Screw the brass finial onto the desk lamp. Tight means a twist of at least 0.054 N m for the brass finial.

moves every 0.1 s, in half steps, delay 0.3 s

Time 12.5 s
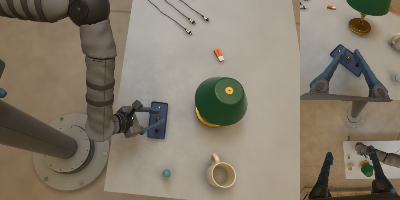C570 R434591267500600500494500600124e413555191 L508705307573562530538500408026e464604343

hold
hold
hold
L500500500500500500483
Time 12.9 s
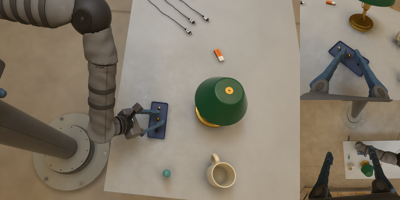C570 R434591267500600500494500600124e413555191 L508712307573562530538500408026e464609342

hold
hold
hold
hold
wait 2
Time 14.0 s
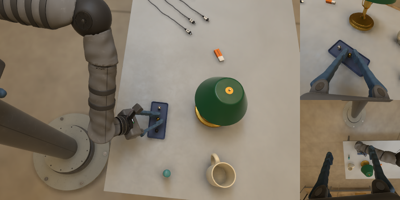C570 R434591267500600500494500600124e413555191 L508713307573562530538500408013e464610342

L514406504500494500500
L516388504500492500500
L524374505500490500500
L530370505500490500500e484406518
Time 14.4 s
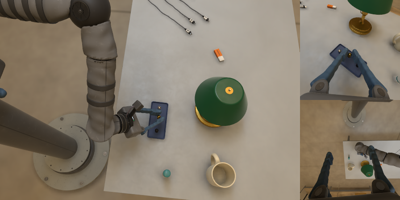C570 R434591267500600500494500600124e413555191 L509705307572562531539500408012e464604343

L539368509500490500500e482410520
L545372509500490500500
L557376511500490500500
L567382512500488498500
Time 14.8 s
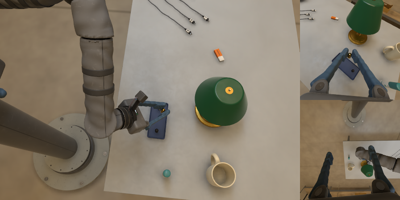C570 R434591267500600500494500600124e413555191 L513685308571562534544500410012e463590347

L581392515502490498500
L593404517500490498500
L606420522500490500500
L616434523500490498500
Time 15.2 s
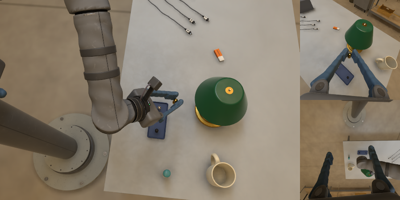C570 R434591267500600500494500600124e413555191 L522664310569562538549500413012e460578351

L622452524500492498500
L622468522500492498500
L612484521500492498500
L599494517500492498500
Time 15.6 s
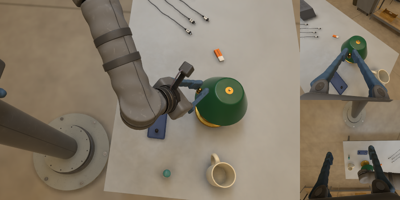C570 R434591267500600500494500600124e413555191 L540651314566562543555500416012e459576352

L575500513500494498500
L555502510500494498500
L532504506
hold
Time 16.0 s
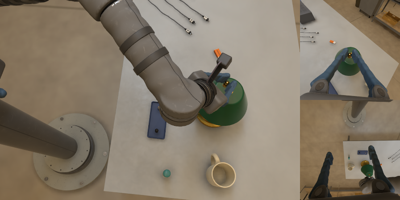C570 R434591267500600500494500600124e413555191 L558648317563562546559500419012e461584346

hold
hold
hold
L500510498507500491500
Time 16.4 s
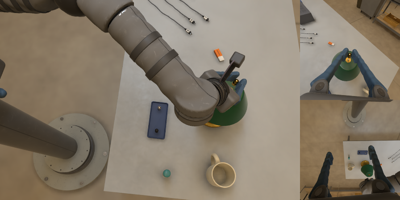C570 R434591267500600500494500600124e413555191 L563649318562562548561500421012e462590341

L500522498514500481500
L498536496519500476500
L500542498519500474500
L500538498514500481500
L500528498
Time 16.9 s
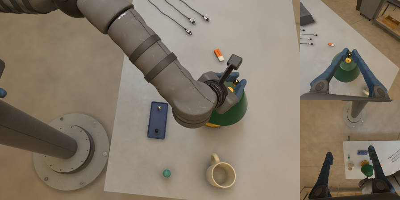C570 R434591267500600500494500600124e413555191 L563649318564559549561500420012e462590340

hold
L498508500
hold
hold
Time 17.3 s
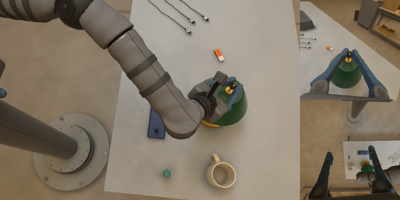C570 R434591267500600500494500600124e413555191 L563655318571546554561500420012e462595337

hold
hold
hold
L500502500500500498500
L500504500
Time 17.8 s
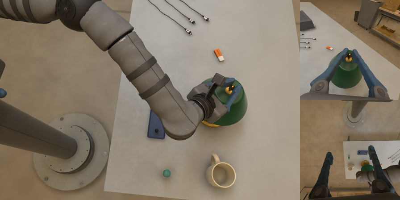C570 R434591267500600500494500600124e413555191 L563657318571545554561500420012e462596336

L500506500
L500506500
L500506500
L500506500
L500506500
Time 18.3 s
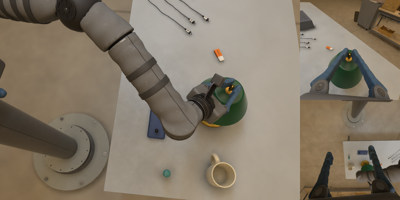C570 R434591267500600500494500600124e413555191 L563658318571544554561500420012e462596336

hold
L500504500
L500504500
L500504500
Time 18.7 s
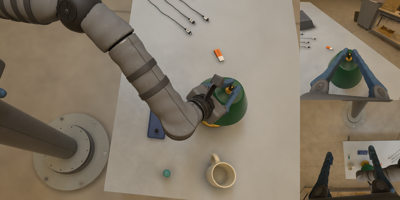C570 R434591267500600500494500600124e413555191 L563658318571544554561500420012e462597336

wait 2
L502506500502516500500
L502506498502532500500
L502506498500546500500
L502506496500550502500
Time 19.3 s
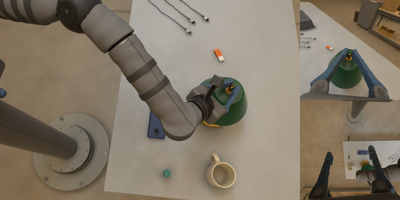C570 R434591267500600500494500600124e413555191 L563659318572544554560500420012e462597336

L502506496500552502500
L500506496500552502500
L500506496500552502500
L500506496500552502500
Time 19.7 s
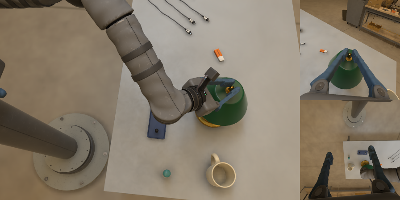C570 R434591267500600500494500600124e413555191 L563659317583543535539500408012e463591348

L500504496500550500500e490490587
L501504494500548500500e485460545
L500502496500536500500e484452512
Le490464499
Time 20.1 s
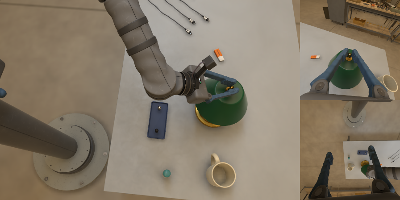C570 R434591267500600500494500600124e413555191 L564659317589543513515500401012e463587365

L500500498502508502500
hold
hold
hold
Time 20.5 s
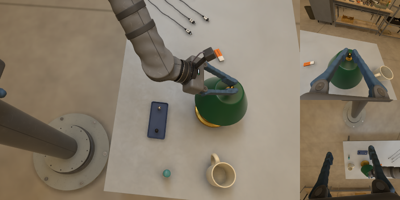C570 R434591267500600500494500600124e413555191 L564659316590543493492500400012e460581371

L500498498e501506508
L500496498e501508512
hold
hold
hold
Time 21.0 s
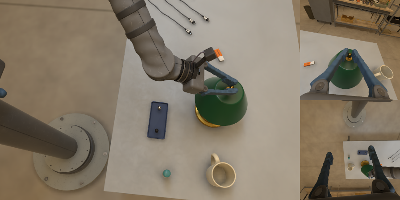C570 R434591267500600500494500600124e413555191 L564659316590544493492500400012e460581371

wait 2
L500498498500500500510
L500498498500500500509
Le499496494
L500500500500500502500
L500502500500500514500
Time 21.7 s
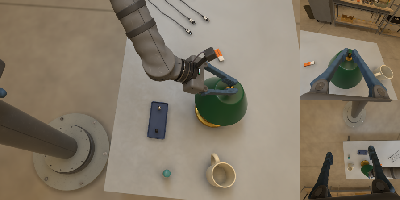C570 R434591267500600500494500600124e413555191 L564659316589544493492500400012e460582372

L500504504501500530500e494484501
L498502502501500540500e494484499
L496502500503500547500e496490500
L496504498502502549500e503502494
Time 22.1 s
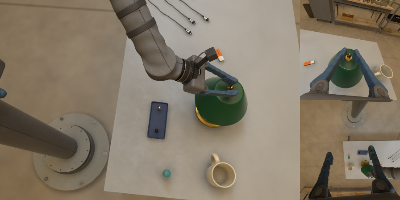C570 R434591267500600500494500600124e413555191 L564659316588548493492500400022e460581372

L496502496501502548500e507518493
L496504498501502548500e514534487
L496504500500502550500e517544478
L494506499502504551500e519548458
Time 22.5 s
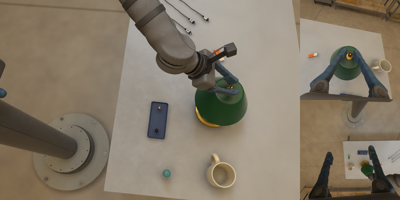C570 R434591267500600500494500600124e413555191 L564660317575566494492500400021e460579371

L494506497501504548500
L492504497501504544500
L496504500502502538500
L494502499500498534500
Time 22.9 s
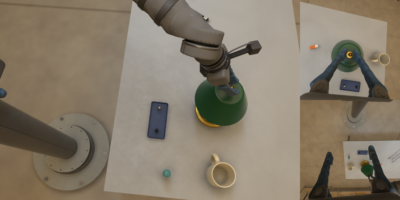C570 R434591267500600500494500600124e413555191 L563660317551586494492498400021e462585368

L494502497493478523500
L494500495484450514500
L498498500475418509500
L500498502469396509500
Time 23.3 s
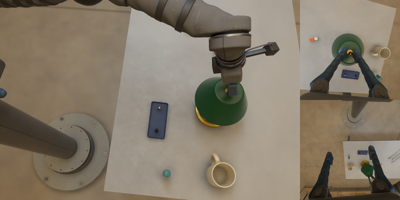C570 R434591267500600500494500600124e413555191 L562661317531595494493496400021e464595353

L502500500467382508500
L500500500465378508500
L500500500465376508500
L500500502463374508500
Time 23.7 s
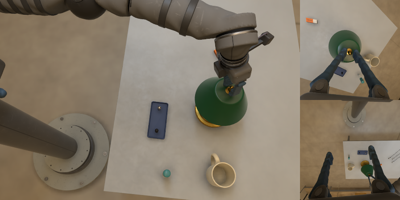C570 R434591267500600500494500600124e413555191 L562661316528596493538482409021e464598347

L500500500463374510500
L500500500463374510500
L500500500463376510500
L500500500465376508500
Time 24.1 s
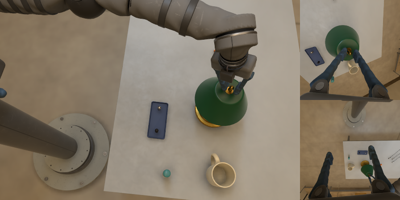C570 R434591267500600500494500600124e413555191 L562661316528596494587471460021e464598347

L500500500465376508500
L500500500465376508500
L500500500467390508500
L500500500473408507500
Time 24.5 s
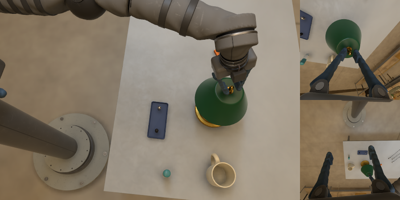C570 R434591267500600500494500600124e413555191 L562661316528596494591475533021e464598346

L500500500481440504500
hold
hold
hold
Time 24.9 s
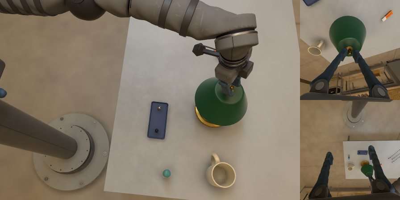C570 R434591267500600500494500600124e413555191 L562661316528596494556489582021e464599346

hold
hold
L500500500508526499489
L500500500516554498500
L500500500527590495500
